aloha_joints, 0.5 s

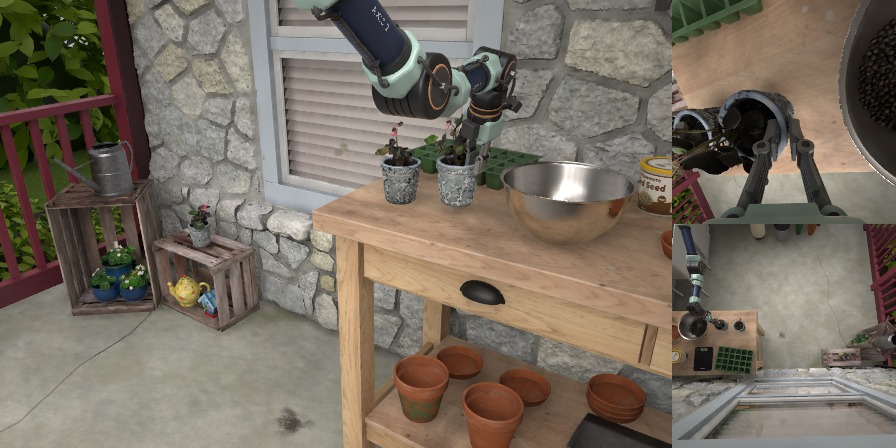R joints -4 44 50 13 -78 -164, 636 97 1008, 26 24 -94, -18 -94 -29, 12. Torso joints 587. Base. Camera -449 -467 1378, 68 62 -39, 66 -75 -3
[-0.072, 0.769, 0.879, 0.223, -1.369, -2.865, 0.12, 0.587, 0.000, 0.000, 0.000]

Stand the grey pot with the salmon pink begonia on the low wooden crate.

[-0.121, 0.554, 1.410, 0.214, -1.663, -2.748, 0.00, 0.587, 0.000, 0.000, 0.000]
